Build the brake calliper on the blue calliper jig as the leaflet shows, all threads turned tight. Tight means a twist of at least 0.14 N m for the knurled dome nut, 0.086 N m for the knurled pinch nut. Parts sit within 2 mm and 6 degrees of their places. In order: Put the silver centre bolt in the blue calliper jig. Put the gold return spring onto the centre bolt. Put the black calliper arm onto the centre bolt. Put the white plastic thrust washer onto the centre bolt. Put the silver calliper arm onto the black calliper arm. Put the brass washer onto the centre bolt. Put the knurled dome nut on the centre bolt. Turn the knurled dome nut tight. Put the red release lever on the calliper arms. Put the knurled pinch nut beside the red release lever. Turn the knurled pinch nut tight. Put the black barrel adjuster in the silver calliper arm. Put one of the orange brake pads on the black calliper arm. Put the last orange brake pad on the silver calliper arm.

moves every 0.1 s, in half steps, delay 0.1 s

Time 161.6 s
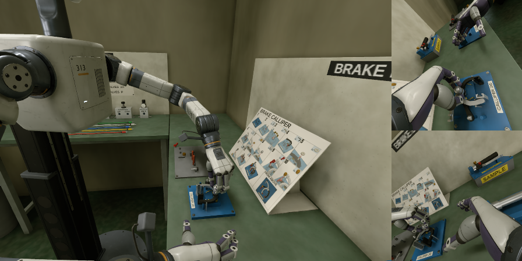C522 R509597327524536590597500474096t515488623i521606624m504606625r487607622l472604602e392576290 L518602373500600500454500589021t516471624i524435625m506435625r490459561l478460555e479542471

Lt499497500i499504500m501504500r500501505l500500504
Lr500501504
Li500504500m500504500
Lt500497501i500499500m500499500
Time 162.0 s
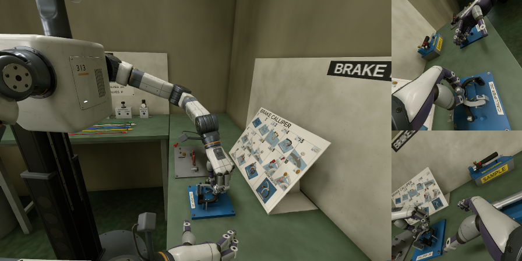C522 R509597327524536590597500474096t515488623i521606624m504606625r487607622l472604602e392576290 L519602373500600500453500588018t516470624i524437625m507437625r490460565l478461558e479542471

Li500499500
Lt500496499i499503499m499503499r500500499l501500499
Lt501490496i499508498m499508497r500500497l501500497
Lt501484494i499511497m499511496
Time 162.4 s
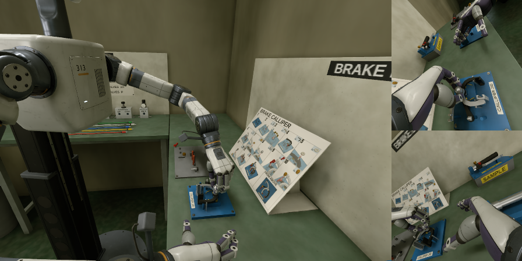C522 R509597327524536590597500474096t515488623i521606624m504606625r487607622l472604602e392575290 L518602373500600500453500588015t515467624i524437625m506437625r490460566l479461559e479542471

L500502500500510500500r500500497l501500497
L500500502500538500500r500500497l500500498
L500500502500562500500t501484494r500500497l500500498
L502500502500574500500i498509497r500500497l500500498
